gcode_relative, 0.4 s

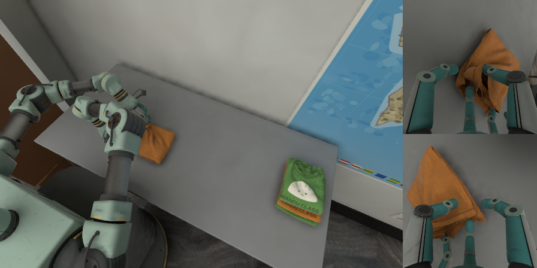R 434 81 46, 5 -44 -89, -29 85 -44, 51, tips 0 -34 147, 29 17 146, -29 16 147. L 578 72 47, -5 -64 -77, -23 -74 63, 51, tips 0 34 146, 28 -17 146, -29 -17 147. Base. Camera 146 -418 888, 49 21 -85, 43 -90 3

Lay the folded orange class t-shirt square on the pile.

T1 G91 G1 X-1.4 Y7.2 Z4.2 A3.0 B0.1 C0.0 S48.7
T1 M100 (thumb) 0.0 1.3 -0.3
T1 M100 (middle) 1.0 0.5 -0.5
T2 G91 G1 X2.1 Y7.4 Z3.6 A3.0 B0.2 C0.0 S48.9
T2 M100 (middle) 1.6 1.5 -0.2
